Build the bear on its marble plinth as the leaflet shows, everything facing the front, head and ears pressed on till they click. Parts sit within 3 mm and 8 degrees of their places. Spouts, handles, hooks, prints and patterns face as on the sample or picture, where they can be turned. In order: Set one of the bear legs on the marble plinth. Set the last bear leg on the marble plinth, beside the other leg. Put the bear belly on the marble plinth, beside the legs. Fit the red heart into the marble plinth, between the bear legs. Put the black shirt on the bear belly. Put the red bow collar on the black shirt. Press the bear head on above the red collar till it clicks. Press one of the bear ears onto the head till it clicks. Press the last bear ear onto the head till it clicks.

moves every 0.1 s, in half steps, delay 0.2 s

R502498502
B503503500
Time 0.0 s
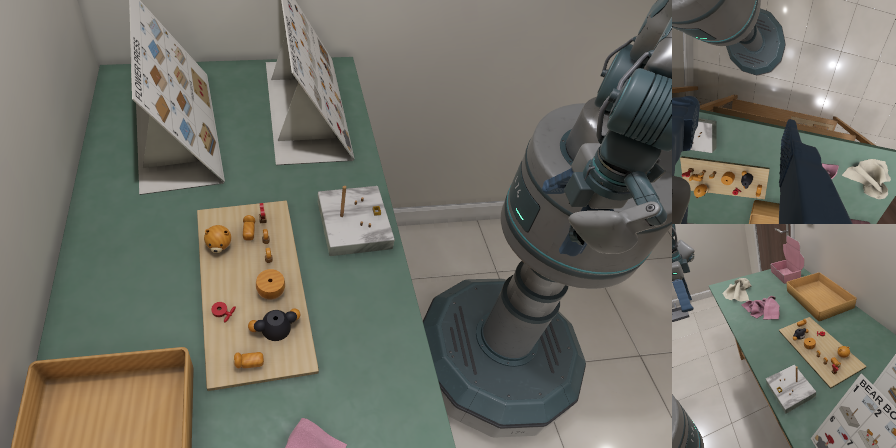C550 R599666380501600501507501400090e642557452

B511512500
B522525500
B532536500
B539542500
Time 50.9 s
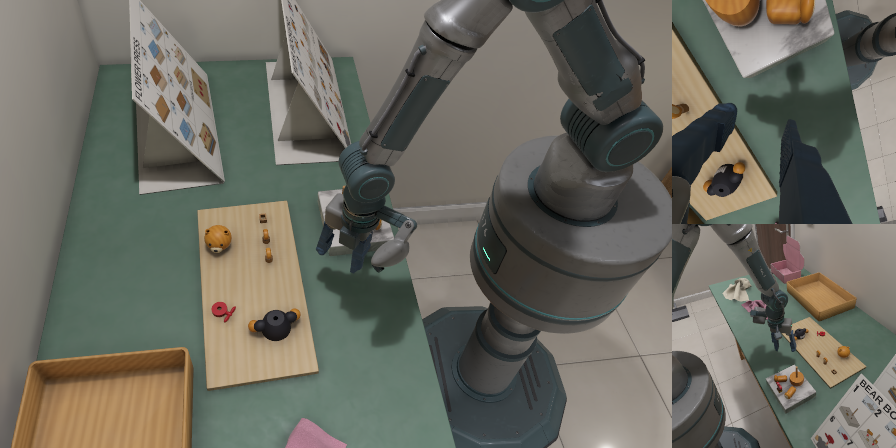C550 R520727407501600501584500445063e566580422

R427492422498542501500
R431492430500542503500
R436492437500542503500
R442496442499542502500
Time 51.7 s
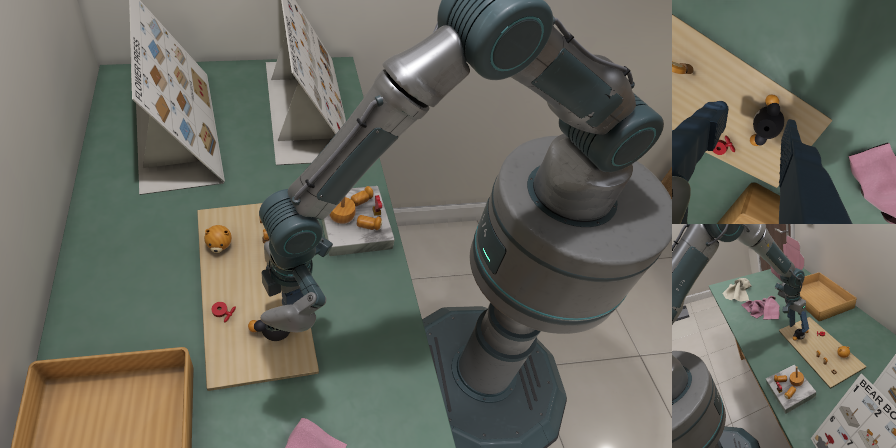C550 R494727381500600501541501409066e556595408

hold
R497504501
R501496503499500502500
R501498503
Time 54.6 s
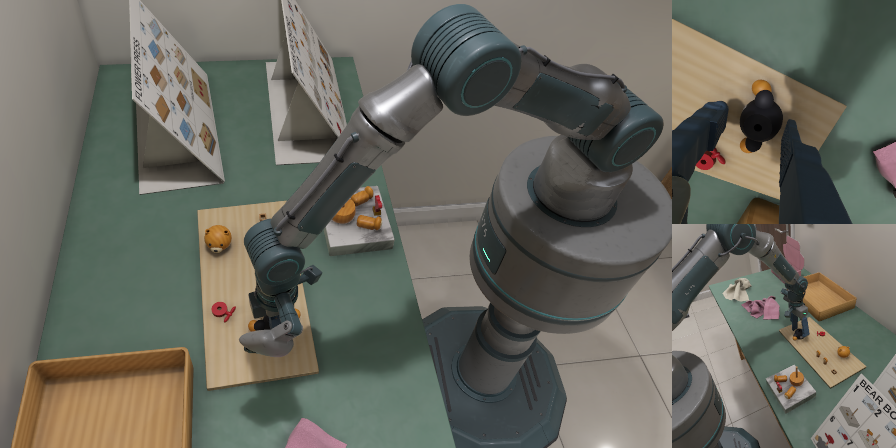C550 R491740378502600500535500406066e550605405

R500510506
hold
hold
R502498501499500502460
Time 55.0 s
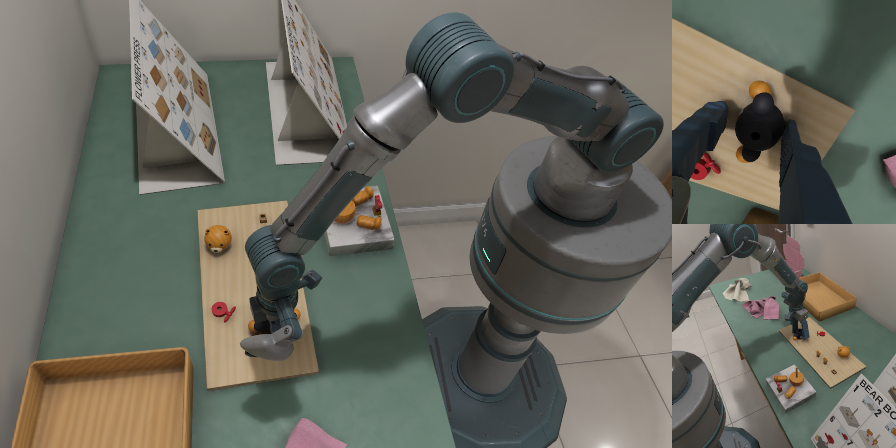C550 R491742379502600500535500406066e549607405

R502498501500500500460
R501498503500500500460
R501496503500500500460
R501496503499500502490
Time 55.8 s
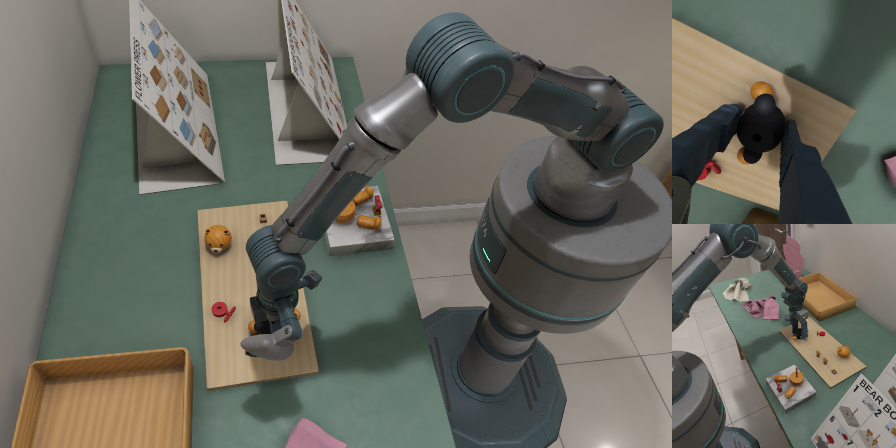C550 R491742379502600500535500406053e549607405

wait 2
R502486505500504500500
R505472510500512500500
R515454535500532500500
R527444564500550500500
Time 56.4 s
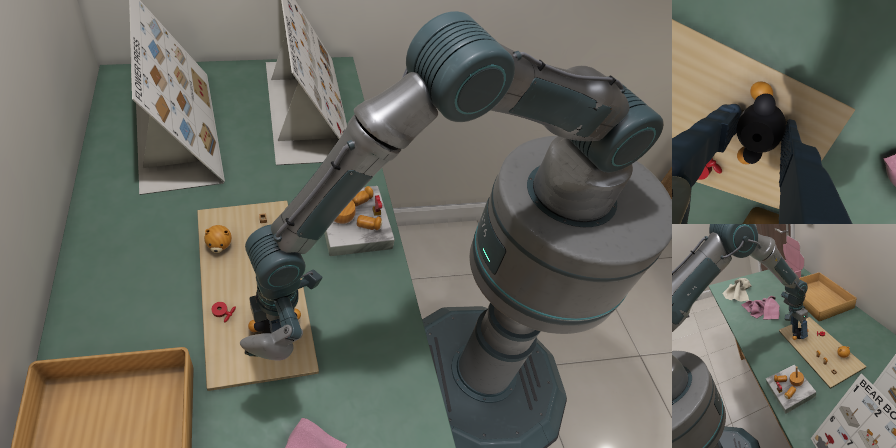C550 R491740379501600500532500405053e550605406

R535436588500562500500
R537434599500564500500
R538434602500564498500
R536432603500562498500
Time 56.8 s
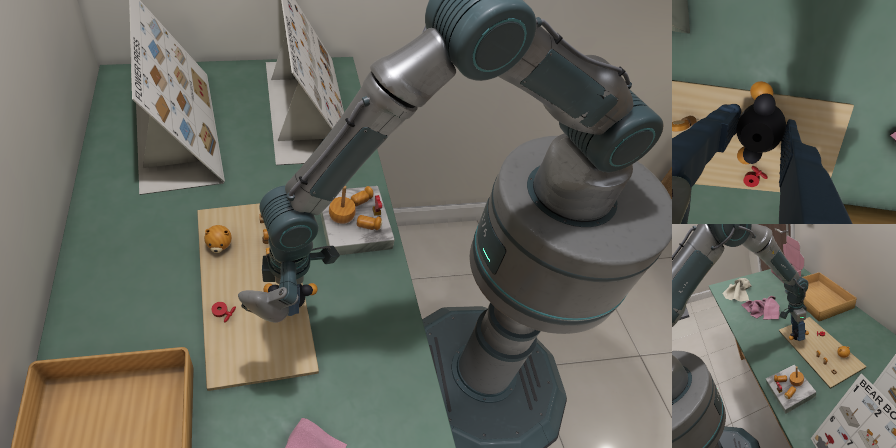C550 R497729394501600499493499400053e556591416

R534432603502564498500
R533434605501568497500
R532442608502570499500
R532452613502570499500
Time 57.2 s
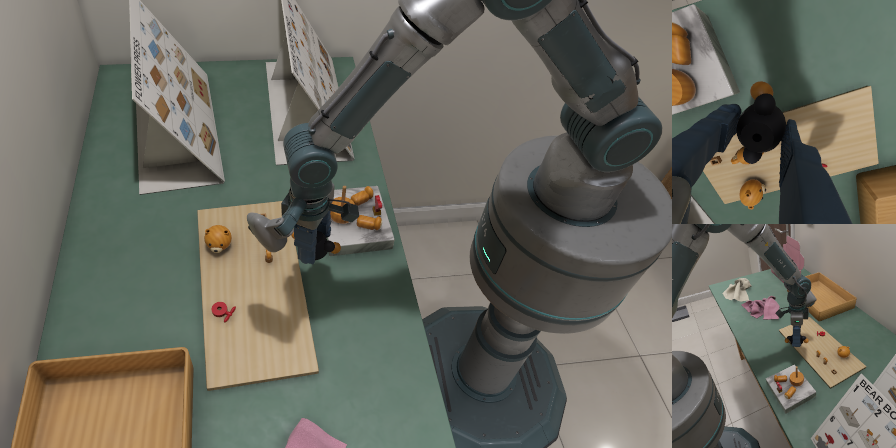C550 R504716415501600498450499413053e565579428

R531468618502570499500
R528482619501570499500
R526498609501566498500
R521508592501560498500
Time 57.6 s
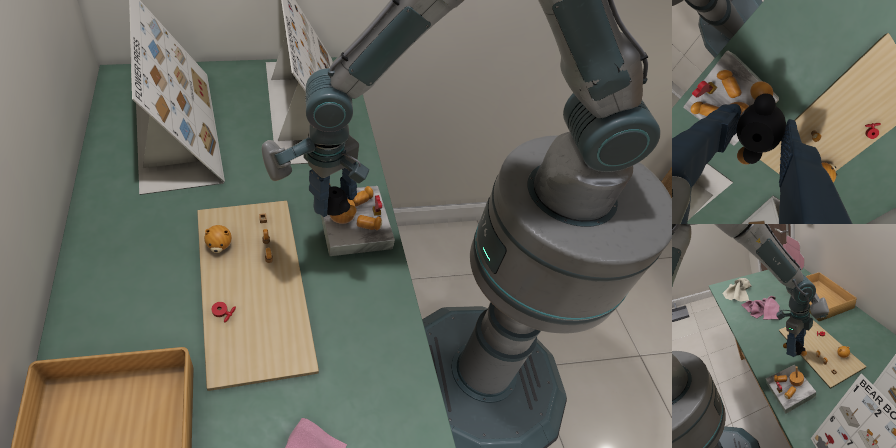C550 R510709437501600498415499447053e572572440

R514516560501548498500
R508518530503534499500
R504512509
R502502500502504500500
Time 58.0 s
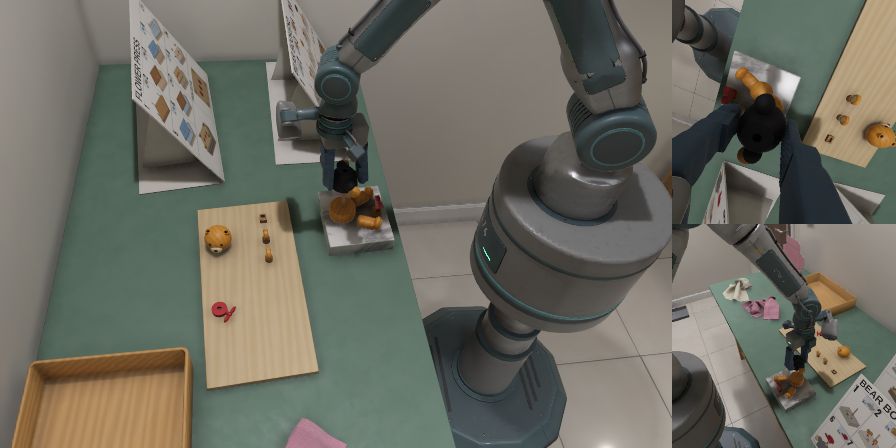C550 R513712451501600497402500479053e572573447

hold
hold
hold
hold
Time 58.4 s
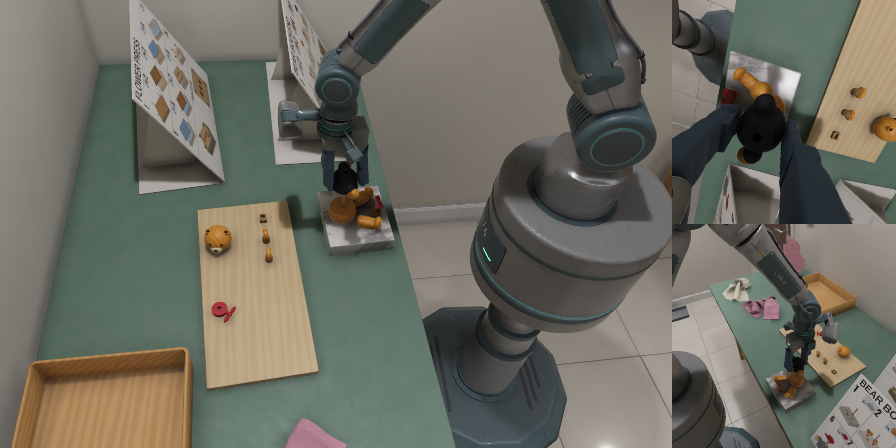C550 R513713451501600498402500481053e572573447

hold
R502498498
hold
hold
R502498498
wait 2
R502500498500502500500
R502502498500502498500
R502506498
R502508500
R502510500
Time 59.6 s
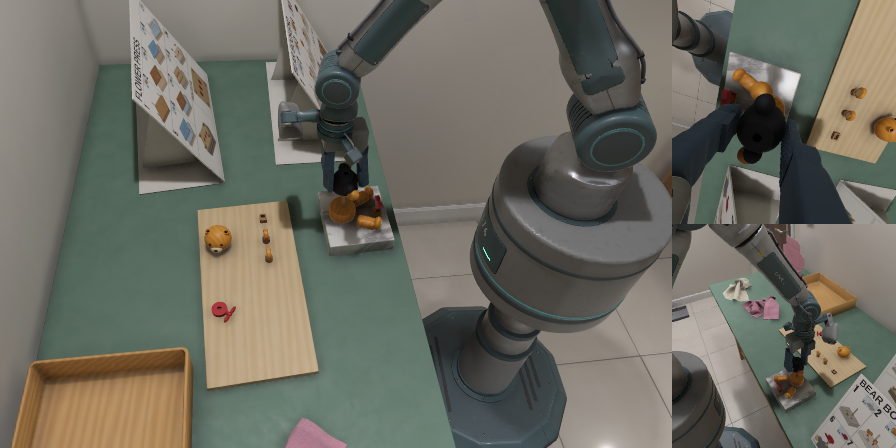C550 R513713450502600498402501482053e571574447

R502514500
R502530498
R502546498
R502554498
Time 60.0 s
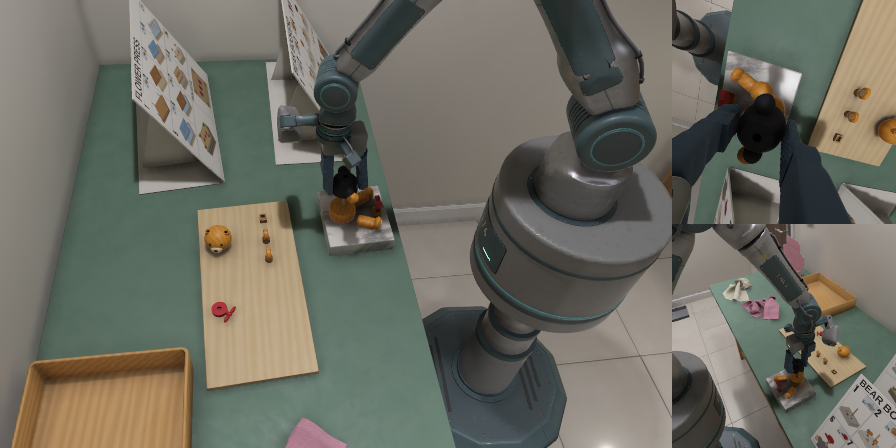C550 R513716451502600498402501482053e568575447

R502550500
R502536500
R502520500
R502508498
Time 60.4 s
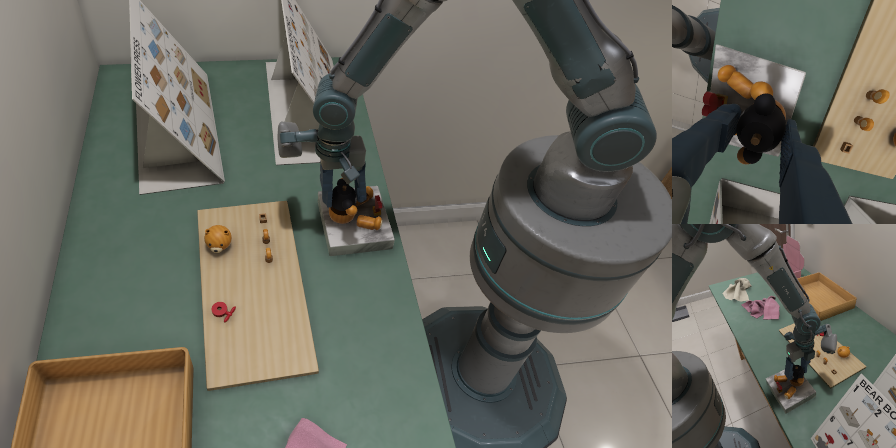C550 R513727451502600498402502482053e561581447

R502504498
hold
hold
R502502498500500500510
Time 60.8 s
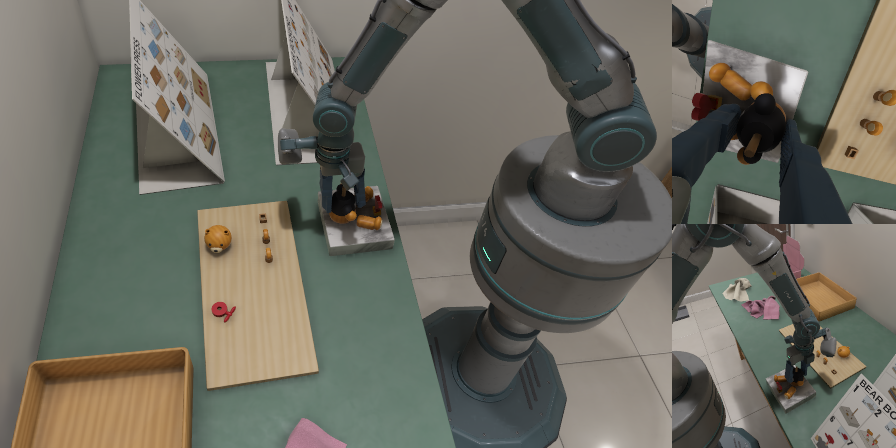C550 R513729451502600499402502482053e560582447

hold
hold
hold
hold
hold
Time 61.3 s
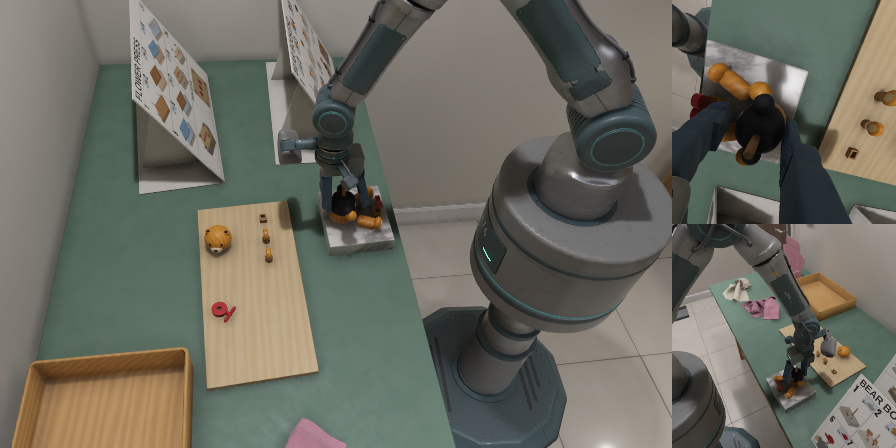C550 R513729450502600499402502482063e560582447

R502494500
R500492500
R498482500
R498468498
R500456498
R503454496
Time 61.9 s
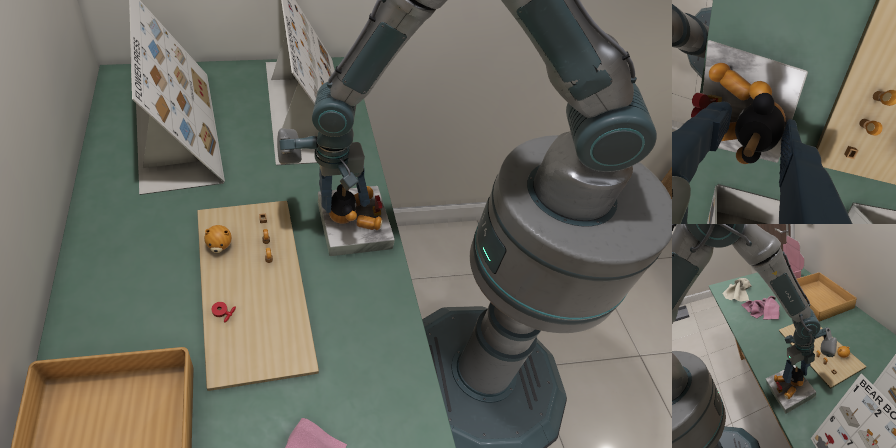C550 R512727451502600498402502482063e562581447

R494456480500498502500
R481462453500496502500
R466470424500492502500
R456480404499490504500
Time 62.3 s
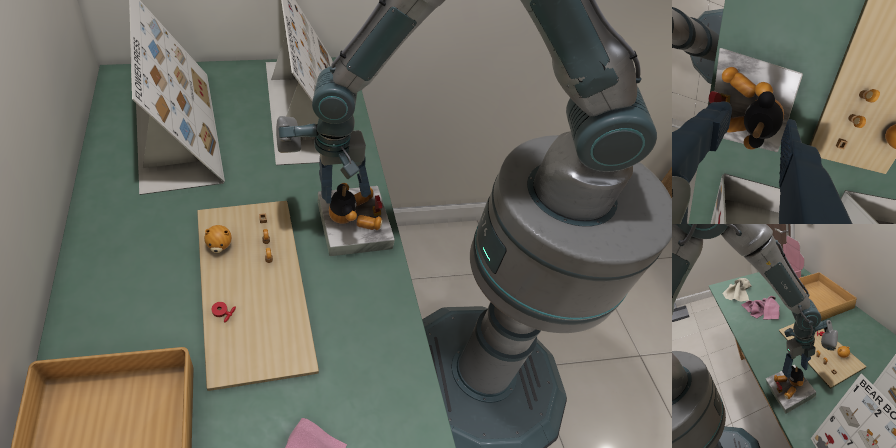C550 R511719448501600498402501481063e567576445

R447488393499488506500
R441494390497486505500
R433502394496482507471
R426510403496478507500
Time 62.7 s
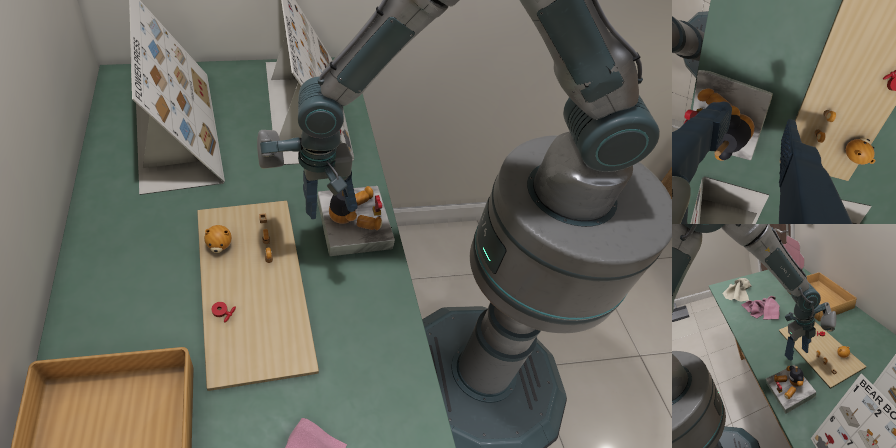C550 R502715429499600499403498474063e564579434

R414520414495474511500
R406526427494472513500
R398530435494470513500
R395526439493472512500
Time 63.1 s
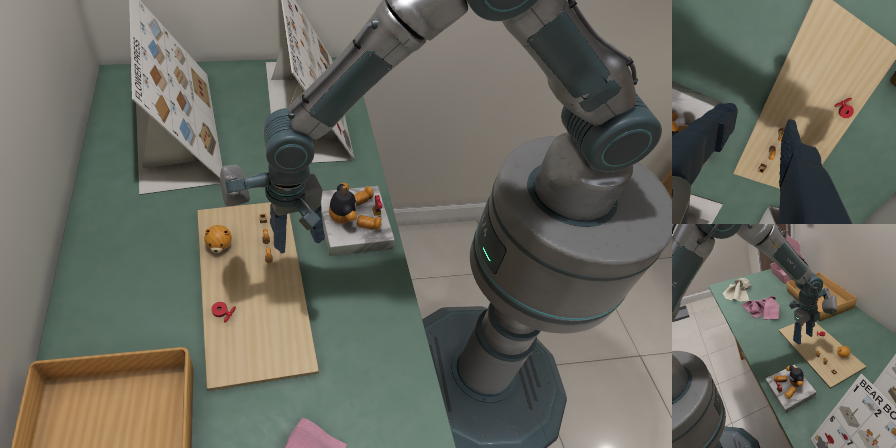C550 R486719410494600496409493459035e555589426

R397524440493474512500
R407522443493476510500
R427524453493478510500
R452524471495482509500
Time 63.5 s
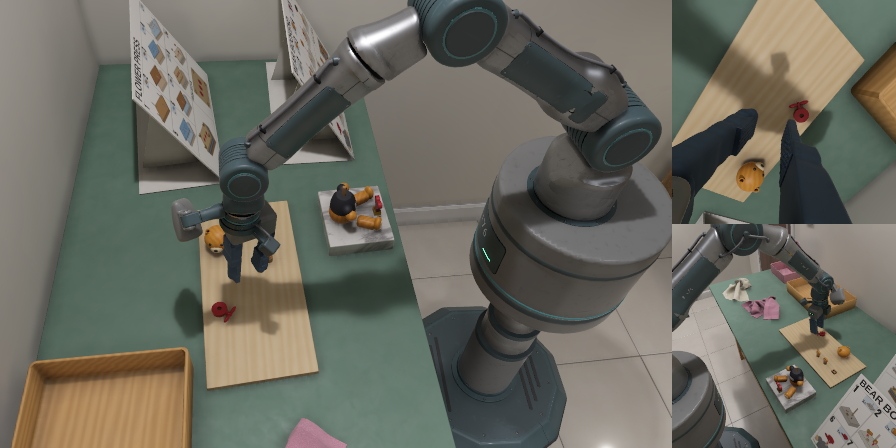C550 R465724398489599491419486443034e545604421

R477518487496488507500
hold
R498500503
hold
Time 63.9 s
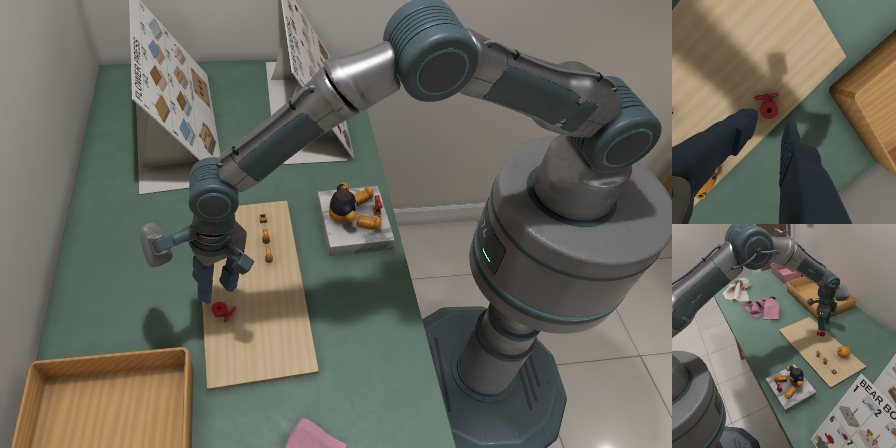C550 R456729392487598487426481435034e542610419

R501498503
hold
hold
R503496502
